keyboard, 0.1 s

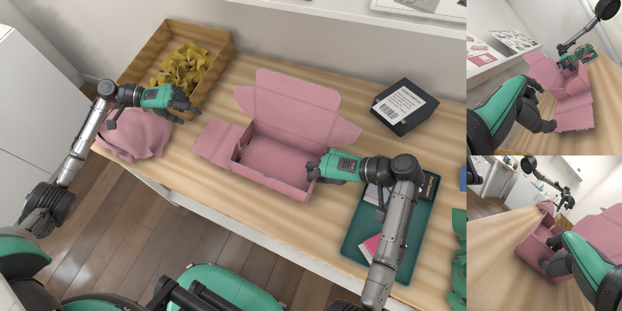R 86 727 280, -35 92 17, -86 -38 33, 3, tips 16 42 122, 24 61 125, 2 59 125, -10 43 56, -22 42 51. L -255 634 460, 56 82 -8, -81 57 11, 46, tips 15 -5 124, 15 -89 125, 6 -43 74, -10 -40 66, -21 -39 60. Base. Camera 776, -17 88 45, 98 19 0

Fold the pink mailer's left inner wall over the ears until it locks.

R> x3 middle 0 1 1 L> a1 f17 s6 x1
